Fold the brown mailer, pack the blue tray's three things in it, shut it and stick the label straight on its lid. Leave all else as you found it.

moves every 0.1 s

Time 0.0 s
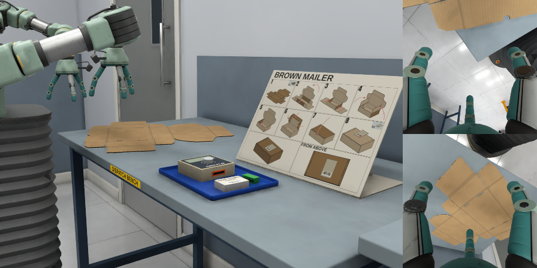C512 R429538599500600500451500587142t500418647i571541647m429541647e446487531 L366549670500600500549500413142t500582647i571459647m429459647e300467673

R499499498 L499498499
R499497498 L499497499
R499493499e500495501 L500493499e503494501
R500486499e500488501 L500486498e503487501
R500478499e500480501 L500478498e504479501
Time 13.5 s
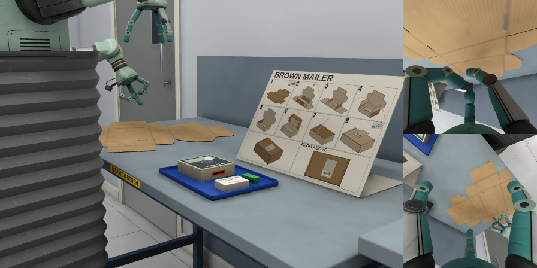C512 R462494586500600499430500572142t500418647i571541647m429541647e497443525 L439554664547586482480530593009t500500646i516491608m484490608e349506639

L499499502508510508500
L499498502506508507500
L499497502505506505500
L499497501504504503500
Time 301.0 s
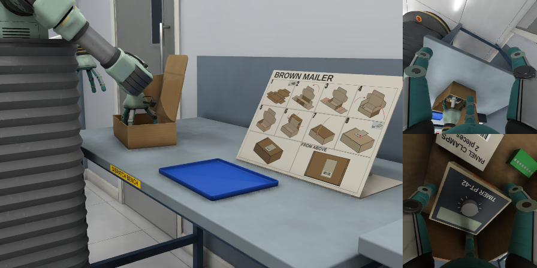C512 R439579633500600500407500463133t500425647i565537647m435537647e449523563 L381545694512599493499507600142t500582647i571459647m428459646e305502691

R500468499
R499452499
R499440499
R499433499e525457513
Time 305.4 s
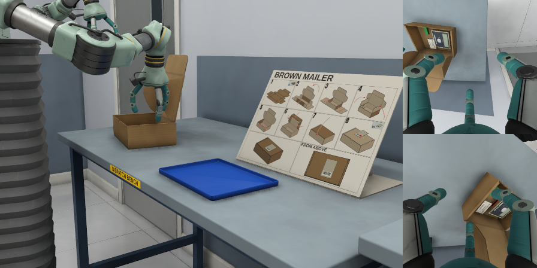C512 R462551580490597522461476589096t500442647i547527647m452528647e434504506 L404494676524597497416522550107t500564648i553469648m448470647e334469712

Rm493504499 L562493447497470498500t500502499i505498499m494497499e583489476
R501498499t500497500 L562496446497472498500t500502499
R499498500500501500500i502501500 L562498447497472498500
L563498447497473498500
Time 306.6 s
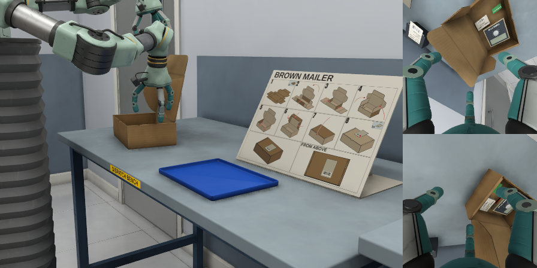C512 R463551580491597522464476590108t500438647i553531647m446531646e434504505 L462493629523597510409525466116t500566647i557467647m443467646e397455669

hold
hold
hold
hold
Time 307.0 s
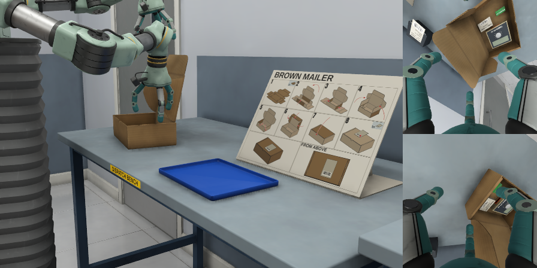C512 R463551580491597522464476590108t500438647i553531647m446531646e434504505 L463493628524597510410526464116t500566647i557467647m443467646e398455666

hold
hold
L498499501
R499499501
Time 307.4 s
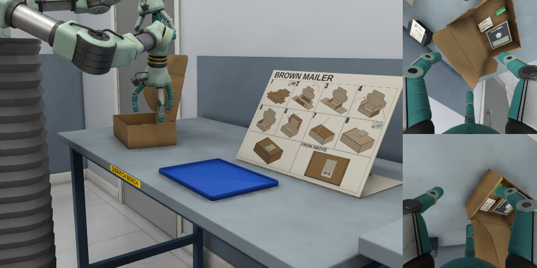C512 R463551580491597522464476590108t500438647i553531647m446531646e434504505 L464493628524597510410526464116t500566647i557467647m443467646e398455666

hold
hold
hold
hold
R494511508 L514506505e507515489
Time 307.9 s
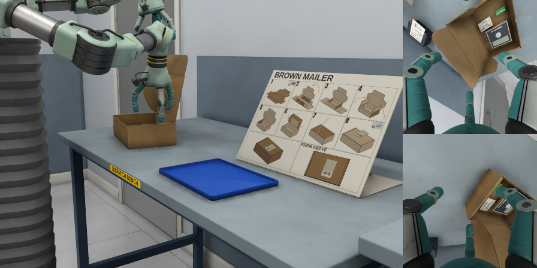C512 R463551580491597522464476590108t500438647i553531647m446531646e434504506 L463493628524597510410526464116t500566647i557467647m443467646e398455667

R491523516500501500500 L530514510
R490530519 L543522515500501499500
R492530515 L546526516
R495524509 L536532513500501499500
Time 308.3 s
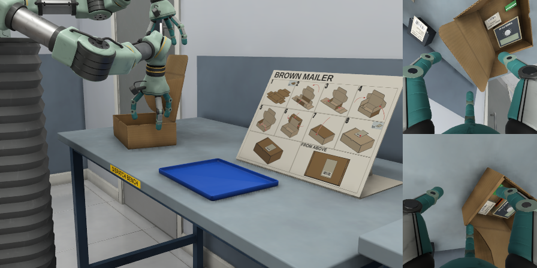C512 R461559585491597522465476591108t500438647i553531647m446531646e432508510 L475498632524597509410526465116t500566647i557467647m443467646e402462660

R496519504 L523537508
R498514501 L507540503
R498512499 L497539499
Re496510504 L494528499
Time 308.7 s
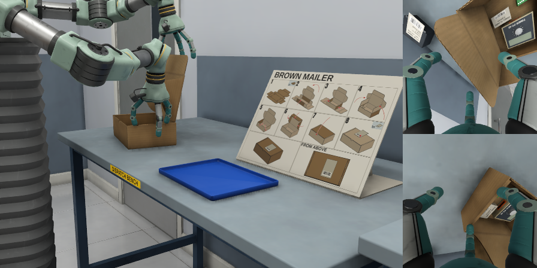C512 R461564586491597523465475590109t500438647i554532646m447532646e431511511 L480511633524597509410526465116t500566647i557467647m443467646e403470656

hold
R498509500 L498506500
Ri500497502m500498501
hold
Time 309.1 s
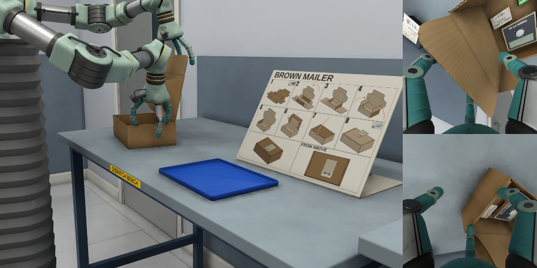C512 R461564586490596525465473590110t500438647i554533646m447533646e430513511 L480515633525596510410526465116t500566647i557467647m443467646e403474657

Ri499496502
Rm499497501
Ri499495502
Rm499496501 L499499502
Ri498495502
L499499502
Ri498495501m498497501
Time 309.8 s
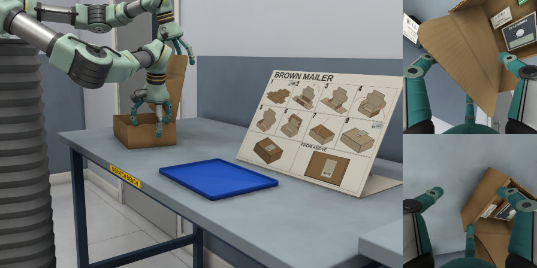C512 R461564586490596525465473590109t500438647i554532647m447532647e430513511 L480515633525596510410526465116t500566647i557467647m443467646e403474657

hold
Ri498495501m498497501
Ri498495501m498497501
hold
L490498498499500502500
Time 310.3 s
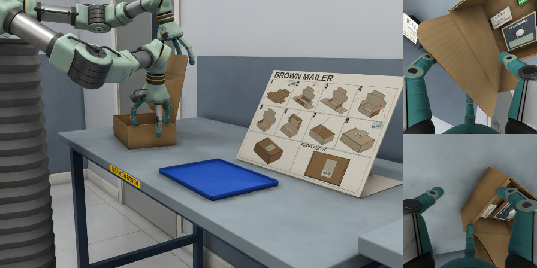C512 R461564586490596525465473590109t500438647i554532646m447531647e430513511 L479515633525596509410526465116t500566647i557467647m443467646e403474657

Ri498494501m498497500 L474495492498501504500
L458493486497501508500
L449492483495500513500
L445492481494500516500
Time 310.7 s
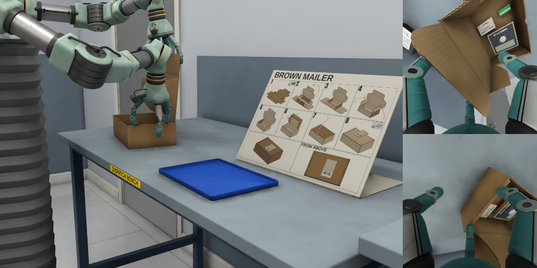C512 R461564586490596525465473590109t500438647i554531646m447531646e430513511 L467513629516598506408517465116t500566647i557466647m443467646e400472662

L445492481494500518500
L445495480494500518500
Ri497494502m498497501 L445502480494500517500i500501500e494492511
L446510481494500515500e493502512
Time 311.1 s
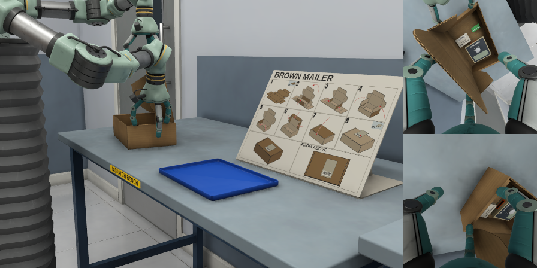C512 R461564586490596525465473590109t500438647i554531646m447531647e430513511 L450513622498600499407498465116t500566647i557466647m443467646e398467667

Rm497498501 L448518482495500513500e492511512
L451527483496500510500i500502500
Rm497498500 L455534484497500509500
L460541486498500507500i499502500
